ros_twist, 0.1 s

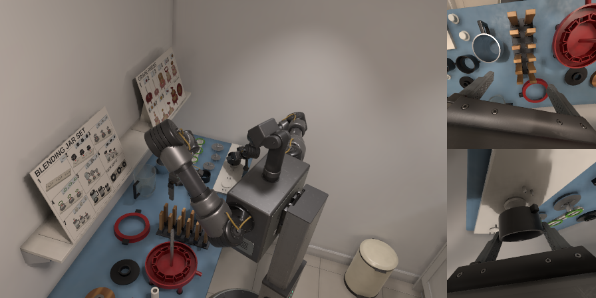R 459 -490 88, 62 -33 -71, 47 88 0, 80. L 411 80 271, 0 0 -100, 0 100 0, 110. Base. Camera -281 976 1364, 39 -70 -60, -83 -55 10

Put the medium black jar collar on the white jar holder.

right_twist: {linear: {x: 0.000, y: -0.003, z: -0.010}, angular: {x: -0.03, y: -0.03, z: -0.05}}
right_gripper: {position: 0.071}
left_twist: {linear: {x: 0.000, y: 0.000, z: 0.000}, angular: {x: 0.00, y: 0.00, z: 0.00}}
left_gripper: {position: 0.110}
cmd_vel: {linear: {x: 0.000, y: 0.000}, angular: {z: 0.00}}
